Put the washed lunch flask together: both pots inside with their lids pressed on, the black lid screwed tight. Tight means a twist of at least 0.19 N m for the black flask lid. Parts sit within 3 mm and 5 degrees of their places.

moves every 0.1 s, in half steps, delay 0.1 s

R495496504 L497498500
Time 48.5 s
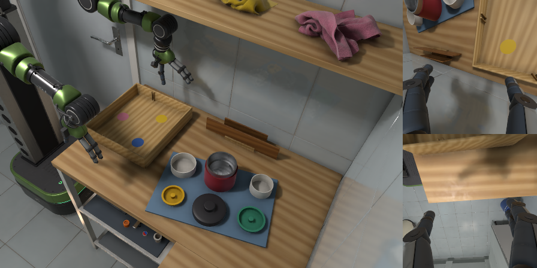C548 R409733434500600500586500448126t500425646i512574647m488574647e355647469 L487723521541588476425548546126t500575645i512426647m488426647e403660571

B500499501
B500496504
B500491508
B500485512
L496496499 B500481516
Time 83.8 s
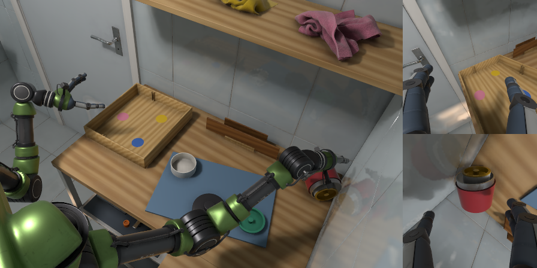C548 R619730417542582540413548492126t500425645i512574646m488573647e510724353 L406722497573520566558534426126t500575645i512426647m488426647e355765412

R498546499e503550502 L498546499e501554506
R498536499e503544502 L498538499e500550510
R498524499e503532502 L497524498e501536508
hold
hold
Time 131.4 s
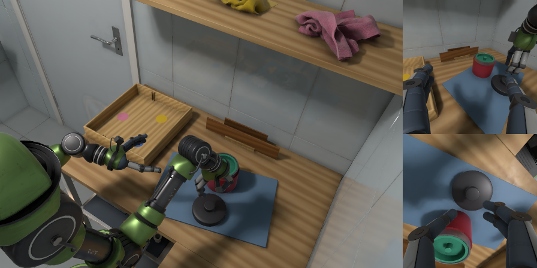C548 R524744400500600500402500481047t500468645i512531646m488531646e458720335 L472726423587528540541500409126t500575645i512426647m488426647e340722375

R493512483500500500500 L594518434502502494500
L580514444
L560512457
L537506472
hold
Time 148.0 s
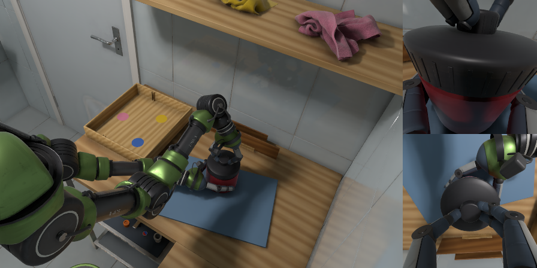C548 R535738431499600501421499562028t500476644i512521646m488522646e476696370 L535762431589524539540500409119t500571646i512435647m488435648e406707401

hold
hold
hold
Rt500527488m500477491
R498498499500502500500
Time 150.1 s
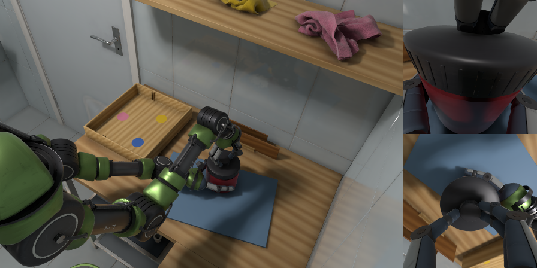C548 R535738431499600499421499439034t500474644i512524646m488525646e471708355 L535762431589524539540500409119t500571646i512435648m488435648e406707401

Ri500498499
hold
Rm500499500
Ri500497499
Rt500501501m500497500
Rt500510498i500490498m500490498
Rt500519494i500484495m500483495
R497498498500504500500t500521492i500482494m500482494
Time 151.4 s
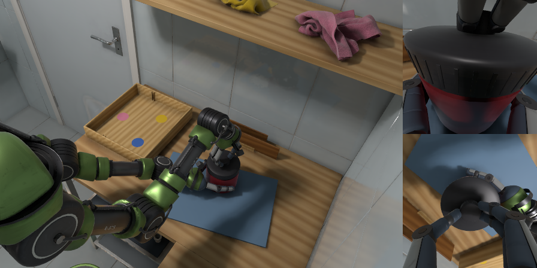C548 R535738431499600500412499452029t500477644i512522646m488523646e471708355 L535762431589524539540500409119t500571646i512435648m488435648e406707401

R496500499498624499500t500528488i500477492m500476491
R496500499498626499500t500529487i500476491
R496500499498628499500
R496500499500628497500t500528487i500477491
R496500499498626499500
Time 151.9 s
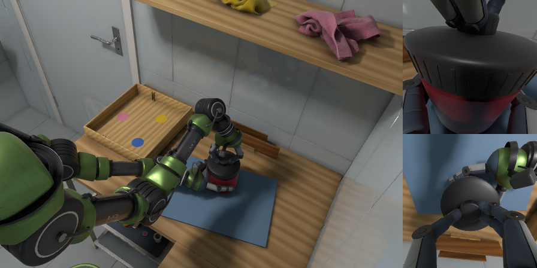C548 R535738431499600501405499532028t500477643i512522646m488522646e473702364 L535762431589524539540500408119t500571646i512435648m488435648e406707401

R496498499498620499500
R496498499498588499500
R497498498498552499500t500527488i500478492m500477491
hold
hold
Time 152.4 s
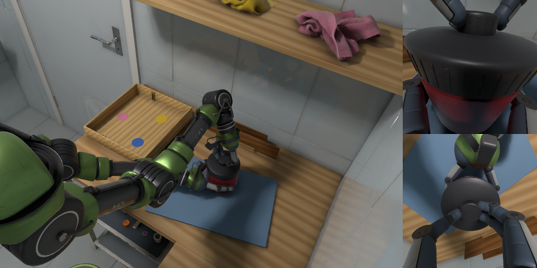C548 R535738431500600501442500582028t500477643i512522646m488523646e478693372 L535762431589524539540500408119t500571646i512435648m488435648e406707401

hold
hold
R496498499
hold
hold
R493498500
hold
hold
hold
R498498499
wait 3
R496498499t500517494i500487496m500486496
R494498501500494500500t500503499i500498499m500497499
R494498501500462500500t500499500i500501500m500501500
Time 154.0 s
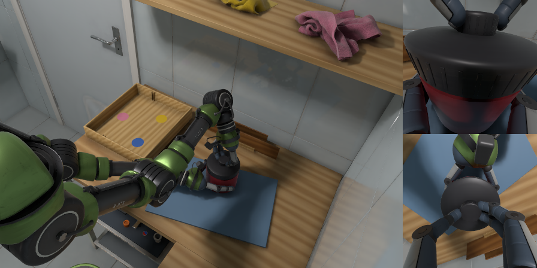C548 R535738431500600500444500583029t500477644i512522646m488523646e478692372 L535762431589524539540500408118t500571646i512435648m488435648e406707401

R496500499500424500500t500499500i500502500m500502500
R498500499500394500500
R498500499500378500500
R500498500501374498500
R500498500501372498500
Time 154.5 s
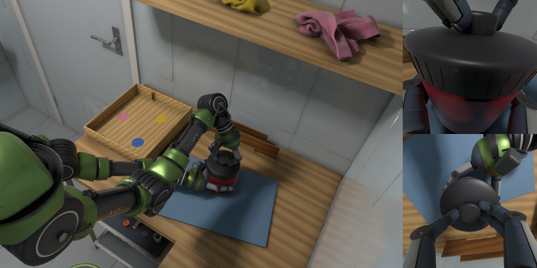C548 R534738431499600500412499548034t500473644i512524646m488525646e474699367 L535762431589524539540500409118t500571646i512435648m488435648e406707401

R500498500502372497500
R499498502501372498500t500503499
R497496500501374498500
R497496500501380498500
R497496500502412497500t500503499
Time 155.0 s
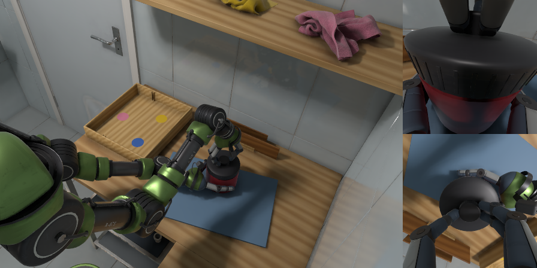C548 R535738431498600499406498465034t500473644i512524646m488525646e471707357 L535762431589524539540500409118t500571646i512435648m488435648e406707401

R498498499502448497500
Rt500503499
R498498499t500503499
Ri500499500
hold
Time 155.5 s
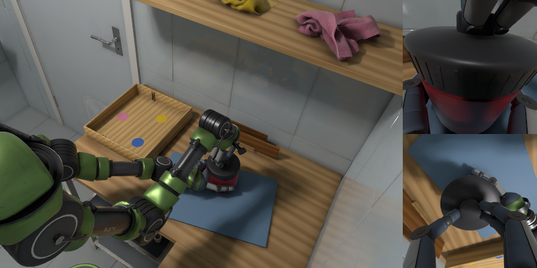C548 R535738431500600500427500432034t500474643i512525646m488525646e471709354 L535762431589524539540500409118t500571646i512435648m488435648e406707401

Rt500497502i500501500m500496500
Rt500508499i500491498m500491498
R497498498500502500500t500521493i500482494m500482494
R498500499500504500500t500527489i500478492m500479492
R498500499500512500500t500520492i500484494m500484494
R497498498500544500500t500523491i500481494m500481493
R497498498500578500500t500524491i500479494m500480493
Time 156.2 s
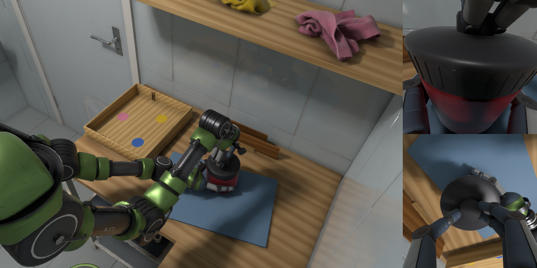C548 R535738431500600500426500433029t500476643i512523645m488521646e471709354 L535762431589524539540500408119t500571646i512435648m488435648e406707401

R497500498500606500500
R497500498500620500500t500527488i500477491m500478491
R497500498498626499500t500530486i500476490m500476490
R497500498498628499500m500477491
R497500498498628499500t500529487i500477491
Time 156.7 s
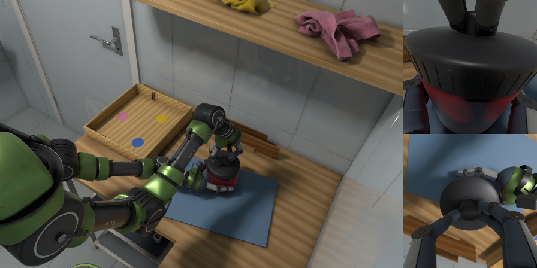C548 R535738431499600500400499499028t500476644i512522646m488521646e472704362 L535762431589524539540501408119t500571646i512435648m488435648e406707401

R497500498500628497500
R495500497498628499500
R495500497498622499500
R495498497498590499500
Rt500528488i500478492m500478492
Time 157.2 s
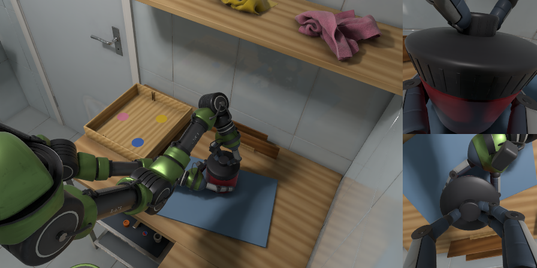C548 R535738431500600501427499568028t500476644i512522646m488521646e476696370 L535762431589524539540500408119t500571646i512435648m488435648e406707401

hold
hold
R495498497499504502500
hold
Rt500527489m500479492
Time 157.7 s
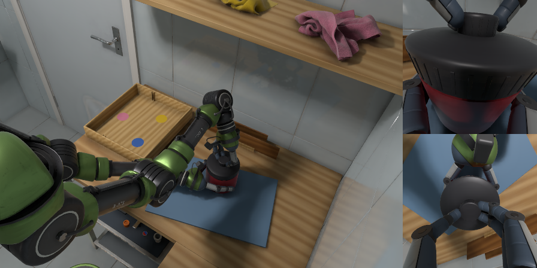C548 R535738431500600501444499583028t500476644i512522646m488521646e478692372 L535762431589524539540500408119t500571646i512435648m488435648e406707400

R498498499500500500500
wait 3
R496498499t500523491i500481493m500482493
R494498498498492499500t500510497i500492498m500492498
R496500499498460499500t500499500i500501500m500501500
R496500499500422500500t500498500i500502500m500502500
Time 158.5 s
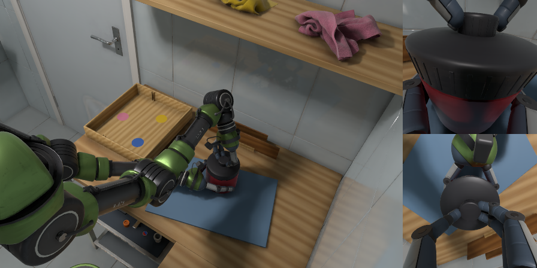C548 R535738431500600501444499583029t500476644i512522646m488521646e478692373 L535762431589524539540500408119t500571646i512435648m488435648e406707400

R497500500500394500500
R498500499500378500500
R500498500500374497500
R500498500500372497500
R498496499501372498500
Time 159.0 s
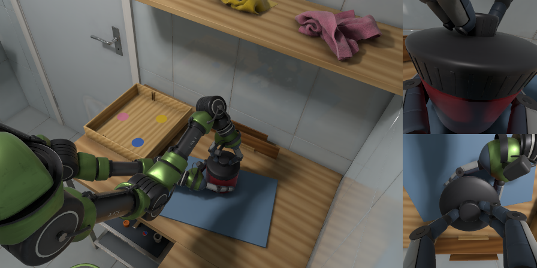C548 R535739431499600500406499533034t500473644i512524646m488523646e473701365 L535762431589524539540500409119t500571646i512435648m488435648e406707401

R498496499501372498500
R498498499501372498500t500502500
R497498500502378497500
R497498500502410497500
Rt500502499
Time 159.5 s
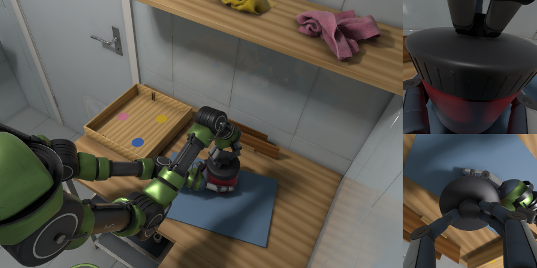C548 R535739431499600499413499450034t500473644i512524646m488523646e471708356 L535762431589524539540500409119t500571646i512435648m488435648e406707401

hold
hold
R498498499
hold
Rt500502500i500496499m500497499
Rt500515496i500486496m500487496
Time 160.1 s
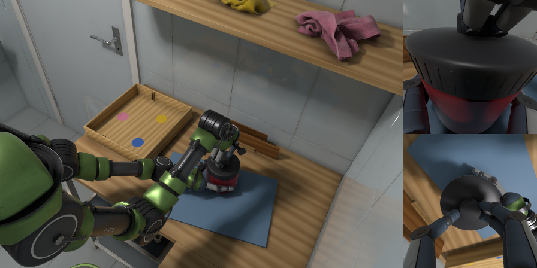C548 R535739431500600500427500432030t500476643i512523646m488522646e471709354 L535762431589524539540500409119t500571646i512435648m488435648e406707401

Rt500527490i500477492m500477492
R498498499500504500500t500530486i500475490m500475490
R498498499500510500500t500530486i500474490m500475490
R498498499500528500500m500475490
R498498499500546500500
R498498499500562500500
R498498499500568500500
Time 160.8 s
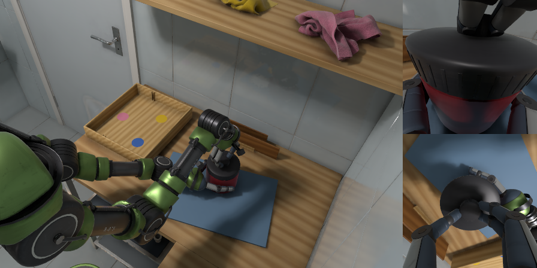C548 R535739431499600500417500444028t500477643i512523646m488521646e471708355 L535762431589524539540501409119t500571646i512436648m488435648e406707401

R498498499500564500500
R498498499500556500500
R498498496498550499500
R497498498498546499500
R497498498498544499500
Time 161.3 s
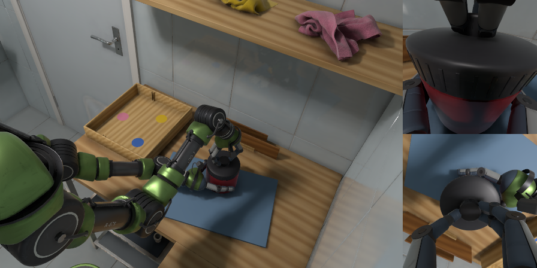C548 R535739431499600500402499478028t500477643i512523646m488521646e471706358 L535762431589524539540501408119t500571646i512436648m488435648e406707401

R497498498500544500500
R497498498500544500500
R497498498500544500500
R497498498500544500500
R497498498498544499500
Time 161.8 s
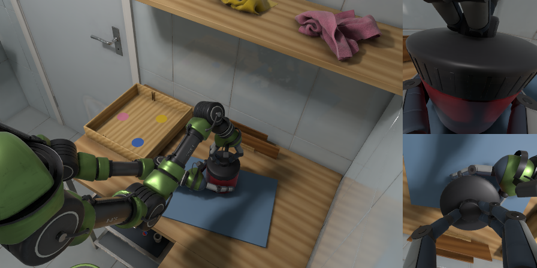C548 R535739431499600500400499508028t500477643i512523646m488521646e472704362 L535762431589524539540501408119t500571646i512436648m488435648e406707401

R497498498498544499500
R497498498498546499500
R497498498500546500500
R497498498500546500500 L497496500498498499500
R497498498500544500500
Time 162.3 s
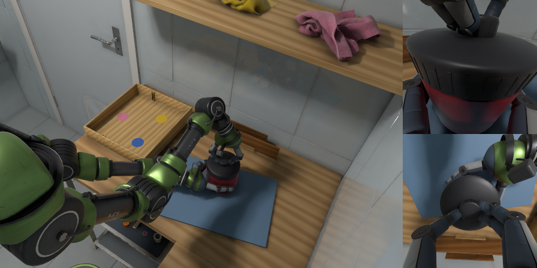C548 R535739431500600500407500537028t500477643i512523646m488521646e473701366 L535762431589524539540501408119t500571646i512436648m488436648e406707401

R497498498500544500500
R496498499500536500500
R496498499500528500500
R497498498500490500500 L497496498500500500500
hold
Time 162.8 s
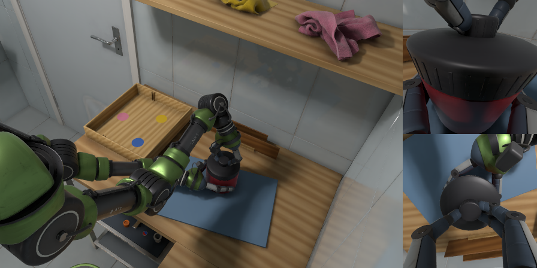C548 R535739431500600501420500560028t500477643i512523646m488521646e475697369 L535762431589524539540500408119t500571646i512436648m488436648e406707401

hold
Li500533503m500533503
hold
hold
R498498499500502500500
R498498499500504500500
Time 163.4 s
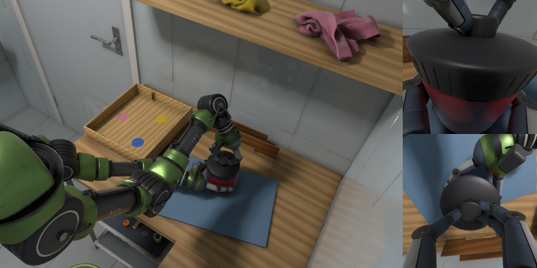C548 R535739431500600501416499554028t500477643i512523646m488521646e475698368 L535762431589524539540501409119t500571646i512436648m488435648e405707400

R498498499500508500500 L497496500
R498498499500508500500
R497498500498508499500
R497498500498506499500
R496498499501506498500
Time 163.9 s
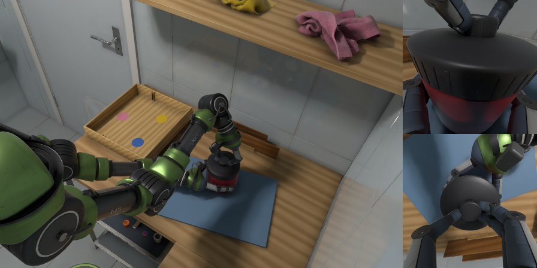C548 R535739431499600500419499558028t500477643i512523646m488521646e475697369 L535762431589524539540501408119t500571646i512436648m488436648e406707400

hold
hold
R498498499500502500500
hold
hold
